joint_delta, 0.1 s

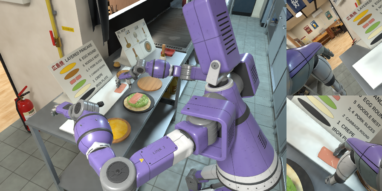R joints 86 29 -56 65 46 -53 16, 705 -181 24, 9 -2 -100, 97 24 9, 68, tips 15 6 124, 21 89 125, 4 90 125, -12 86 122. L joints 103 73 -73 107 50 -49 46, 602 336 190, 34 0 -94, -94 0 -34, 96, tips 15 12 123, 21 -106 124, 4 -106 125, -13 -107 122. Torso joints 423. Base. Camera -31 699 824, 44 -67 -60, -83 -56 2

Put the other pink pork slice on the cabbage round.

R493507501513497500506494t500504500i500495500m500496500r500498500 L500500500500500499500500 B500500500
